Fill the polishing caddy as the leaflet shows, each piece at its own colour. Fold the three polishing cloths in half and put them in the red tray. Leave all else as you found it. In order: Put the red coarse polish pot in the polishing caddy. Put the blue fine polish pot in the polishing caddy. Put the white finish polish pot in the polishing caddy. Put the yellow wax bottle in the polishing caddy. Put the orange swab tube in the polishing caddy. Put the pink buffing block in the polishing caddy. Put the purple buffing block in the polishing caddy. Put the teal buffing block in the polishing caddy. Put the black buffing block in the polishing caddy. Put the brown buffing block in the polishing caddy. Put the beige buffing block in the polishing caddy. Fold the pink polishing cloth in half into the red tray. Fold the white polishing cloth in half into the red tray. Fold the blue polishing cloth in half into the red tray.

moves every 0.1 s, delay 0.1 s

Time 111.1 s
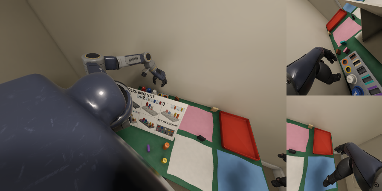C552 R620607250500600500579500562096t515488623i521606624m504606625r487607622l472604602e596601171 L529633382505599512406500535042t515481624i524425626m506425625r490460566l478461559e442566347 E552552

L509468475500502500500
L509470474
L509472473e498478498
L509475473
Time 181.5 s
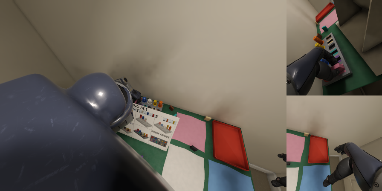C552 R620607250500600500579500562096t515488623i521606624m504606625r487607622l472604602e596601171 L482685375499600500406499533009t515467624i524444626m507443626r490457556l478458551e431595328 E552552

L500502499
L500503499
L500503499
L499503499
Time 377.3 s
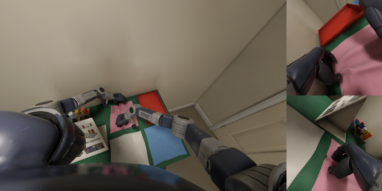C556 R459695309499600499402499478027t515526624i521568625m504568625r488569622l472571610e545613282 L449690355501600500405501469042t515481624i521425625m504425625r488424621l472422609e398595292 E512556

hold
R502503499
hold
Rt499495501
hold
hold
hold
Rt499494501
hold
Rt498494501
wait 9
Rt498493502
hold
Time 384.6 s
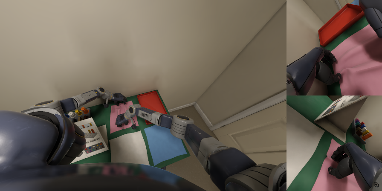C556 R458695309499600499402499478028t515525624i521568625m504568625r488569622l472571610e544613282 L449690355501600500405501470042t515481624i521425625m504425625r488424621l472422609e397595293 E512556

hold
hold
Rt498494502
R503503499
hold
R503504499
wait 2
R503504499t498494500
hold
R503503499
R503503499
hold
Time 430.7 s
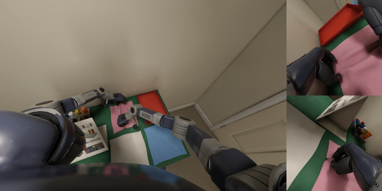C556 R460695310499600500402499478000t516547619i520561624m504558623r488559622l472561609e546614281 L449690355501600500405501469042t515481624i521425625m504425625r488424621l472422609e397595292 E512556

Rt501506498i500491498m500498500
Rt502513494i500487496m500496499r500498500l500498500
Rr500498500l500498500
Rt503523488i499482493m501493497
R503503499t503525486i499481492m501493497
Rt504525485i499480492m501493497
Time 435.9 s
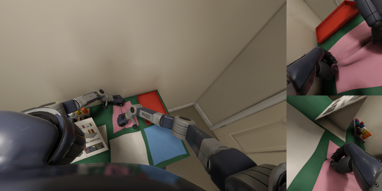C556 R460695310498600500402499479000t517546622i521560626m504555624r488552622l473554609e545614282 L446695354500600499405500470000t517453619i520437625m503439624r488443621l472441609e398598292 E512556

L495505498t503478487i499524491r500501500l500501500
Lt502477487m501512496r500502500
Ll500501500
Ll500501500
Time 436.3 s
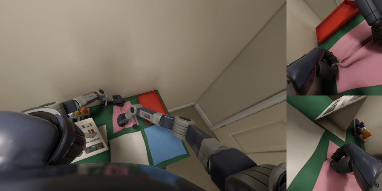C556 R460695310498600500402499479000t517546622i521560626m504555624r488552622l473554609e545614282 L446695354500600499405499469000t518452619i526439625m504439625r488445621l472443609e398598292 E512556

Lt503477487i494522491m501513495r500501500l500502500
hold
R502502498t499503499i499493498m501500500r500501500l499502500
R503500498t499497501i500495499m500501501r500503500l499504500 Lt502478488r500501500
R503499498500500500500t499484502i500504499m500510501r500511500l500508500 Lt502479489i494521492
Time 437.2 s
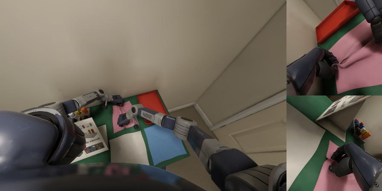C556 R461694310497600500402497478021t515529625i521565626m504565626r488564622l472565609e547615281 L446695354500600499405499470000t516452620i524439626m503439626r488447621l472445609e398598292 E512556

R503498500499499502500t500496500i500504500m500504500r500505500l501505500 Lt502486493i497519493
R503499500500499502500t500494500i500506500m500506500r500507500l500508500 Li497518493m502510496
R502501500500500501500t500495500i500504500m500504500r500505500l500506500 Lt502487494i498518494r500501500
Lt502488494
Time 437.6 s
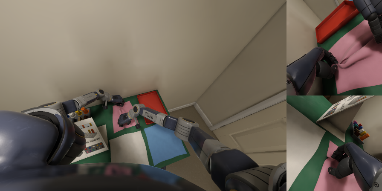C556 R462694310494600499403494478035t515522625i521572625m504572626r488572622l472574610e549616280 L446694354500600499405499470000t516452620i522438626m503439626r488447621l472446609e398598292 E512556

Lt502488495i498517494
R500500500500500501500 Lt502488495
Lt502489495
hold
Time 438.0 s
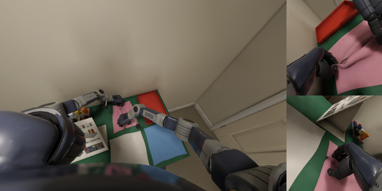C556 R462694310493600499403493478038t515520625i521573625m504573626r488574622l473576609e549616280 L446694354500600499405499470000t515453620i522438626m504439626r488448621l472446609e398598292 E512556

R501500499 Lt502490496i498516495m501509497
Lt502489495
Lt502488495i498517494m501509496
Lt502488495
Lt502490496i499516495
Lt502491496i499515495m500508497
R499500500
Lt501492497i498514495l500501500
Lm501508497
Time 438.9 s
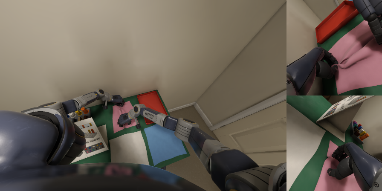C556 R462694310493600499403493478038t515520625i521573625m504573626r488574622l473576609e549616280 L446694354500600499405499470000t515453621i522439626m503440626r488448621l472446609e398598292 E512556

hold
Lt502492497
R500501500 Li499513496
R500504499 Lt501493498
R500506499
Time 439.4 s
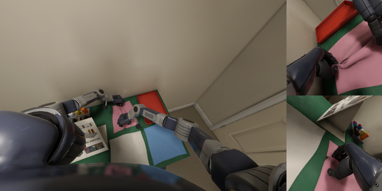C556 R462694310493600499403493478039t515519625i521573625m504573626r488574622l473576609e549616280 L446694354499600499405499470000t515454621i522439627m504440626r488448621l472447609e398598292 E512556

R500507499
R501506499t499501500 Lr500501500
R501504498 Lt501495498i499512496m501507497
R501503498 Lt501496498
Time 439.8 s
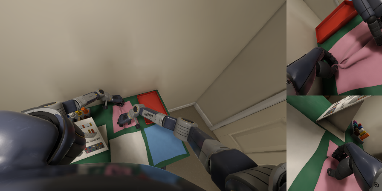C556 R462694311494600499403494478039t516520624i521573625m504573626r488574622l473576609e548616281 L445694354499600499405499470000t515454621i522439627m504440627r488448621l472447609e398598292 E512556

Lt501497499i498511496
R500502499
Lt501494498i498512496m500507497
Rm500499500r500497500l500497500 Lt501491497i499513496m500508497
R499502498t500513498i500494499m500496499r500493500l500493500 Lt501490496i499514495
Rt501525494i499487497m500493498
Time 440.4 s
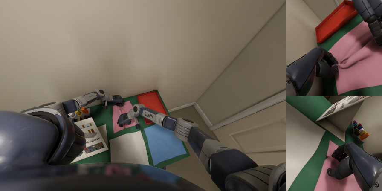C556 R462694310494600499403494478038t516520624i521573625m504573626r488573622l472575609e548616280 L446694354499600499405499470000t516454621i522439626m503440626r488449621l472447609e398598292 E512556

R498502498t503538487i499480495m500490497 Lt501492497
R497501498t504534485i499481494m501489496r500496500l500496500 Lt501493497i499513496m501507497
R497501499t503521490i500486496m501490498r500495500l500495500 Li499512496
R498501499t502515493m500493499r500494500l500494500 Lt501494498
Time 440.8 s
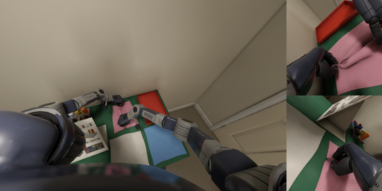C556 R461695310493600499403493478000t517547617i520560623m504561622r488566622l472568610e547616280 L446694354500600499405499470000t516454621i522439626m504440626r488449621l472447609e398598292 E512556

R498501499t502515493i500485496m500495500r500495500l500495500 Li498512496
R498502498t501512495i499486496m500495500r500495500l500495500 Lt501493498
Rt500507498i499490497m500497500r500495500l500496500
Rt500502500i500492498m500498500r500496500l500496500
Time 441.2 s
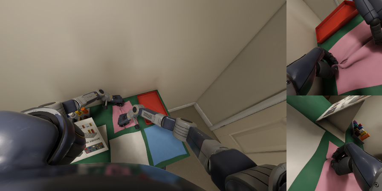C556 R460695310493600499403493478000t517547619i521559624m504557623r488559622l472561610e547616280 L445694354499600499405499470000t516454622i522439626m504440626r488449621l472447609e398598292 E512556

R499502499t499498502i500494499m500499501r500497500l500497500
Rt499495503i500496500m500500501 Lt501495498
Rt499494503i500498500m500501501r500498500l500498500 Li499512496
Rt499495502m500501501r500498500 Lt501496498
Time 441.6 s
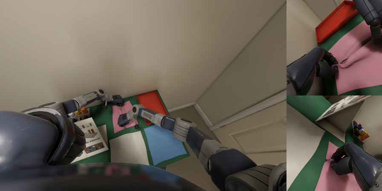C556 R460695310493600499403493478000t516544621i521558625m504557624r488556622l472558610e546616280 L446694354499600499405499470000t516454622i522439626m504440626r488449621l472447609e398598292 E512556

Rl501498500
Rt499496501 Lt501494498
Rt499495502r500499499 Lt501491497i498513496
Lt501489496i498515495m500508497
R502499500t499493502i500503500m500503500r500504500l499504500 Li498514495
R503497501t499490502i500506501m500506501r500509501l500506500 Lt501491497
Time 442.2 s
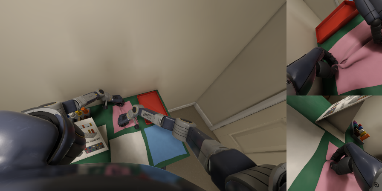C556 R460695310493600499403493478002t516541623i521557625m504558625r488553621l473555610e546616280 L446694354500600499405499470000t516454621i522439626m504440626r488449621l472447609e398598292 E512556

R502496502t500486501i500510500m500510500r500514500l500510500 Lt501493497i499513496m501507497
R502496503499500501500t500492500i500505500m500505500r500508500l500507500 Lt501494498i499512496
R502497504499500502500t500491500i500508500m500507500r500510500l500512500 Lt501495498
R502497504500500502500t500495500i500504500m500503500r500505500l500508500 Lt501496498i499511496
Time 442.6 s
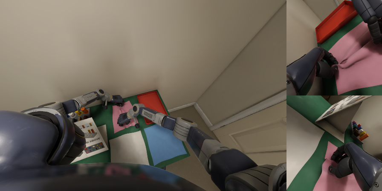C556 R461693311492600498403491478024t515527624i521566625m504567625r488567622l472567610e547616280 L446694354499600499405499470000t516454622i522439626m504440626r488449621l472447609e398598292 E512556

R502498503500500502500t500493500i500507500m500507500r500507500l500509500
R501499503499500502500m500504500
R501501501t500495500i500505500m500505500r500504500l500504500 Lt501491497i498513496m500508497
R500501500500500501500 Lt502486494i498516494m500509496
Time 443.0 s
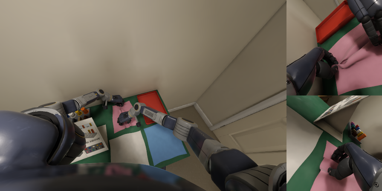C556 R461693312489599497403489478036t515521624i521573625m504573625r488573622l472575610e548616280 L446694354499600499405499470000t516455621i522440626m504441626r488449621l472447609e398598292 E512556

Lt502485493
Lt502486494
Lt502488495i499515495
Lm501508497
Lt501490496i498514495
Lt501491497m501507497
R500501499 Lt501493497i498513496
R500503499 Lt501493498i499512496
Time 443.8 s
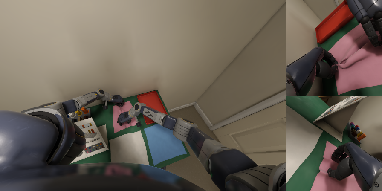C556 R461694312489599497403488478041t515519624i521575625m504575625r488575622l472576610e547616280 L446694354499600499405499470000t515454621i521439626m503441626r488449621l472447609e398598292 E512556

R500504499 Lt501494498
hold
Rt500500501
Lt501495498m501506497
Li499511496
R500503499
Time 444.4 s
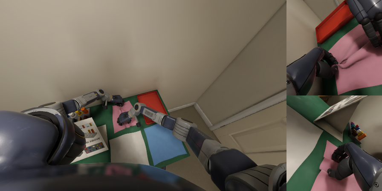C556 R461694313489599497403489478041t515519625i521575625m504575625r488575622l472576610e547616280 L445695354499600499405499470000t516454621i522439626m504440626r488449621l472447609e398598292 E512556

Lt501493497i499512496m500507497
R499503499 Lt501490496i498514495m500508497
R497503498t499501500 Lt502488495i498516495
R496502497 Lt502487495m501509497
R496502497 Lt502488495
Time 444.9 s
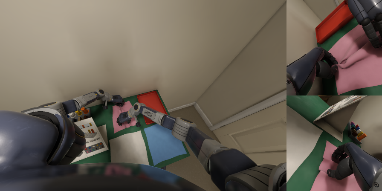C556 R460694312489599497403489478044t515516625i521575625m504575625r488575622l472576610e546616280 L445694354499600499405499470000t515454621i521440626m503441626r488449621l472447609e398598292 E512556

R495502497t499504500 Lt502489496i499515495m501508497
R495502497t500506499 Lt501491497i499513496m501507497
R495502497t500509499 Lt501494498i499512496m501506497
R494501497t500511499 Lt501496499i499510497
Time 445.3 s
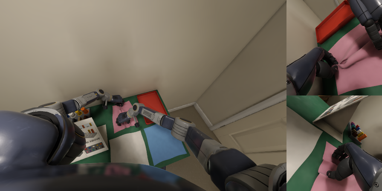C556 R459694312490599497403489478046t514513625i521575625m504575625r488575622l472576610e545615280 L445694354499600499405499470000t515454622i521440627m504441626r488449621l472447609e398598292 E512556

R494501497t500510499 Lt500498500m500505498
R494501498t501507499 Lt500499500i499509497
R495501498 Lt500499500
R495501497 Lt500499500i499508498l500501500
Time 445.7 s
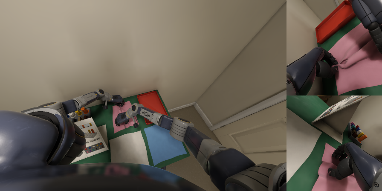C556 R457694311489599497403489478037t515523624i521575625m504575625r488575622l472576610e543615280 L446694354499600499405499470000t516456622i521440626m503441626r488449621l472447609e398598292 E512556

R496501497t500500501 Lt500501500
R496502498t500499500
Rt500499500 Li500507498
Lm501503499
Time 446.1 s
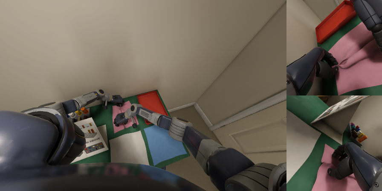C556 R455694311489599497403489478040t515520624i521575625m504575625r488575622l472576610e541615280 L445694354499600499405499470002t516458623i521441626m503442626r488449621l472448609e398598292 E512556

Rt500501500 Lm501503499
Lt500497500
Rt500501501 Lt500496499i499507498m500504499
hold
R502502498 Lt499498499i499506498r500501500
R506499499 Lt499500500i499505498m500503499
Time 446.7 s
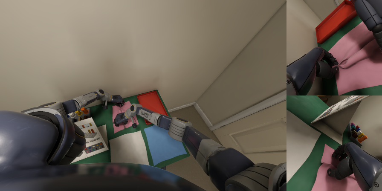C556 R455694311489599497403489478041t515519625i521575625m504575625r488575622l472576610e541615280 L445694354499600499405499470002t516458623i522441626m504442626r488449621l472448609e398598292 E512556

R509497500
R509496500500501500500t500499500
R507497500501500498500 L496504498500500502500t500497499i500505499
R506498500501500497500 Lt500495499i500506499m501504499
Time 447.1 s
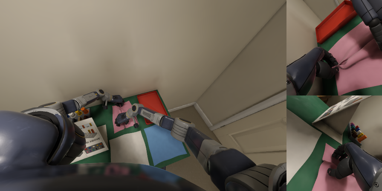C556 R458693311489599497403489479040t515520625i521575625m504575625r488575622l472576610e546616280 L446695354499600499405499470003t516460624i521442626m503442626r488450621l472448609e398597292 E512556

R505500500501500497500
R504501499501500496500 Lt500497499i499505498m501503499
R504501500501500496500 Li499505498
R504502500501500496500 Lt499498500m500503499l500501500
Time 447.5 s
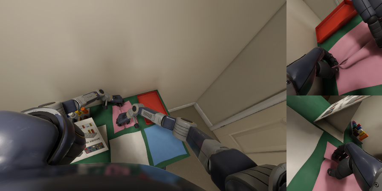C556 R460693311494600499403494478040t515520625i521575625m504575625r488575622l472576610e547615280 L446694354499600499405499470003t516460624i522442626m504442626r488450621l472448609e398597292 E512556

R503502499501500497500 Lt499499500i500504499
hold
hold
R500501499 Lt499499499
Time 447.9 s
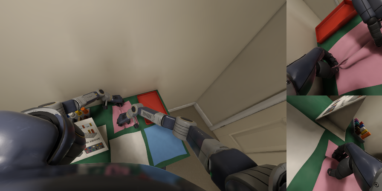C556 R461694311498600500402498478040t515520625i521575625m504575625r488575622l472576610e547615281 L445695354499600499405499470003t516461624i522442626m504442626r488450621l472448609e398597292 E512556

R500503499
R500504499
R500503499 Lt500499500i499503499
Rt500500499 Lt500498500i499504499
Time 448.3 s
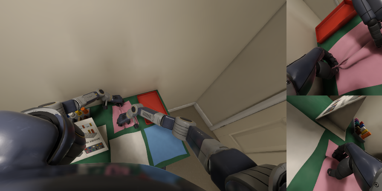C556 R461695311498600500402498478041t515519625i521575625m504575625r488575622l472576610e546615281 L445695354499600499405499470004t515461624i522442626m504443626r488450621l472449609e398597292 E512556

R501502499
R501502499500500500500
hold
Rt500502500m500499500r500496500l500497500 Li500503499
R502502499t500507500i500497500m500498500r500495500l500495500 Lt500499499
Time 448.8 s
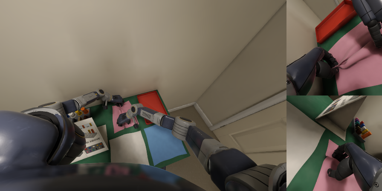C556 R461695311499600500402499478041t515519624i521575625m504575625r488574622l472576610e546615281 L445695354499600499405499470004t515461624i521442626m504443626r488450621l472449609e398597292 E512556

R503502500t501513498i500494499m500497499
R504502500t501514498i500494499m500496499
R504502499t500510499r500498500l500498500
R504501499t500504500i500499500m500498500r500497500l500497500 Lt500496499i499504499
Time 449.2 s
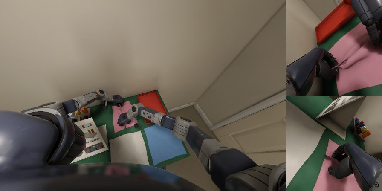C556 R462695312499600500402499479029t516527623i521569624m504571624r488570622l472572610e546615281 L445695354499600499405499470004t515462624i521443626m504443625r488450621l472449609e398597292 E512556

R504501500t500501500 Lt500494499i499505499m500503499
R504502500t500497501i500501501m500500501r500501500l500501500
R505502500t499494501m500500501r500503500l500503500 Lt500495499
R506503501t499492502 Lt500497499i500504498m500502499
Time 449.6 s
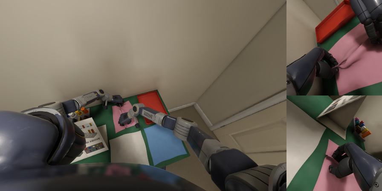C556 R464695312498600500402498478025t516530623i521569625m504571625r488569622l472570610e548615281 L446695354499600499405499470003t515461624i521442626m504443626r488450621l472449609e398597292 E512556

R506503501t500496501r500498500l500498499 Lr500501500
R506504501t501511498i500494499m500495499r500496500l500496499 Lt500498500i500504499
R507504501t502524492i500487497m500491498r500496500
R507504501t504535484i499481494m500487496r500497500 Lt500499500
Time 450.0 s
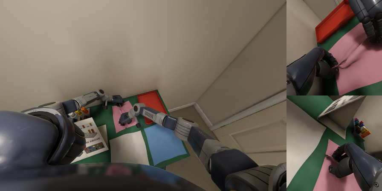C556 R465695312498600500402498478023t516532623i521567625m504572625r488568622l472569609e549616280 L446695354499600499405499470003t515461624i521442626m504443625r488451621l472449609e398597292 E512556

R506503500t503528486i499484494m500487496r500497500l500498500
R505502500t503518491i499485495m500490497r500496500l500496500
R505503500r500496500
R505503501t503514493i500482494m500494499r500496500l501496500
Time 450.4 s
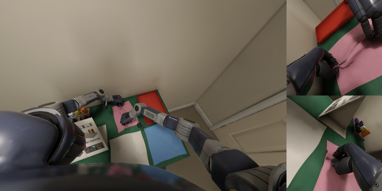C556 R466695313498600500402498478000t516552617i520563624m504561623r488563622l472565609e550616280 L446695354499600499405499470004t516461625i521443626m504443625r488451621l472449609e398597292 E512556

R505504501t503516491i500480493m500493498r500496500l501496500
Rm501492498
Rt503516491i499479493r500497500
R505503499t502517490m500492497l500498500
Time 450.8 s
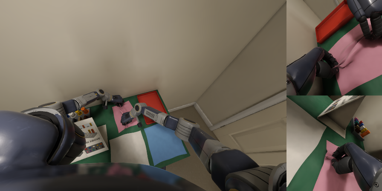C556 R467695313497600500402497478000t517552617i522563625m504560624r488560622l473561609e550616280 L446695354499600499405499470004t516461625i521442626m504443625r488451621l472449609e398597292 E512556

Ri498478492m500491497r500497499
R504504499t502518490l500498500
Rt503519489i499478491
Ri500477491r500498500
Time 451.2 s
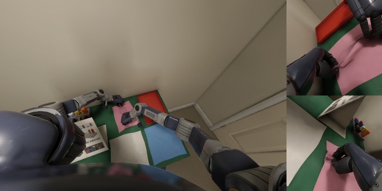C556 R467695313497600500402498478000t516552618i520563625m504559624r487558622l473559609e551616280 L446695354499600499405499470004t516461625i521443626m504443625r488451621l472449609e398597292 E512556

Rm500491496l500499500
Rr500498500
Rt502520488l500499500
hold
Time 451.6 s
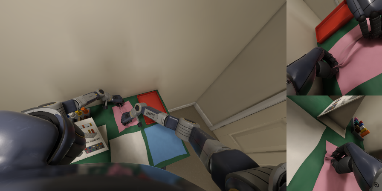C556 R467695313497600500402497478000t518552618i524562625m503559624r487557622l473558609e551616280 L446695354499600499405499470004t516461625i521443626m504443625r488451621l472449609e398597292 E512556

Rt501516492i496480493m501492498r500498500l500499500 Lt500493498i500506498m501503499
R503503499t501513494i496482494m501493498 Lt501486495i499510497m501505499
Rt500511495i497483494m501494498l500499500 L497503498t502479491i499514495m501507497
R503503499t501510495i498483494r500497499l500498500 Lt502479491
Rt501509496 Lm500507497
Ri498484495
R503502499t500508497i498485495m500495498 L497502498
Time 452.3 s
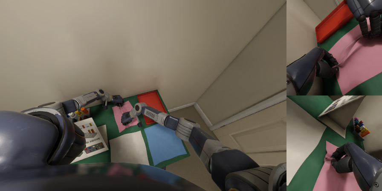C556 R467694313498600500402498478000t517551619i522562626m504558625r487555622l472556609e551616280 L445695354499600499405499470001t516459624i522443626m504444625r488451621l472449609e398597292 E512556

R503501499 L498500498
R503499499 L498498499
R502497499m501494498 L499496499
R502494499 L500493499
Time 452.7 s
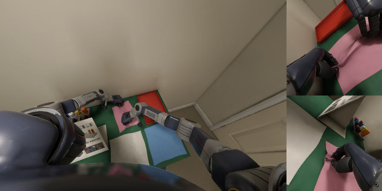C556 R468694313498600500402498478000t517551620i522562626m504558625r487555622l472556609e552616279 L445694353498600499405498470001t516459624i522444626m504444626r488451621l472449609e398597291 E512556

R501492498 L501492499
R501491498 L501491499
R501491499l500499500 L501490499
R501493499 L500493499
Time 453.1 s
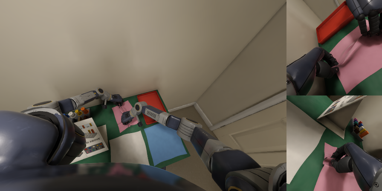C556 R468690313499600500402499478000t517551620i522562626m504558625r487554622l472555609e553616280 L445690353498600499405498470001t516459624i522444626m504444626r488451621l472449609e396594291 E512556

hold
Rt501508497
L501499499
hold
Rr500498500
hold
R501499498
hold
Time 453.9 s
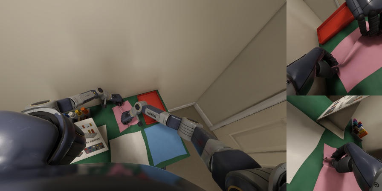C556 R468689312499600500402499478000t517551620i522562626m504558625r487554622l472555609e554616280 L445690353498600499405498470001t516459624i522444626m504444626r488451621l472449609e395593291 E512556

hold
R501499499 L500498499
R501496498 L501495499
R500492498 L501492499
R500491498 L502490499
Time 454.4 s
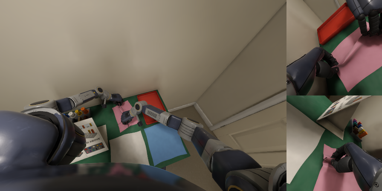C556 R468688312498600500402498479000t517551620i522562626m504558625r487554622l472555609e554616279 L445688353498600499405498470001t516459624i522444626m504444626r488451621l472449609e395593291 E512556

R499490498 L502489499
R499488498500499499500 L502488499
R500487498 L502487499500499499500
R499486498 L502486500
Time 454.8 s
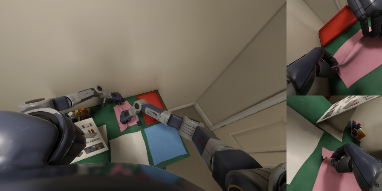C556 R467683312499600500403499477000t517551620i522562626m504558625r487553622l472555609e556615280 L446683353498600499405498469001t516459624i522444626m504444626r488451621l472449609e393589291 E512556

R499484498 L502485500
R499483498500499500500 L503483499
R499483498e502494507 L503482499501499500500
R498483498 L502482499
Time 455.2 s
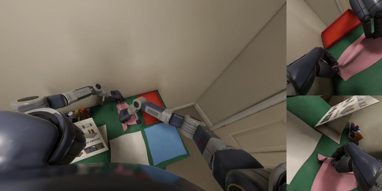C556 R466676311500600500403499477000t517551620i522562626m504558625r487553622l472555609e557614282 L447676354499600500405499468001t516459624i522444626m504444626r488451621l472449609e390584291 E512556

R498482498 L502483499
R499483497500499500500 L503483499500499499500
R499484497 L503483499
R499485498 L502485499
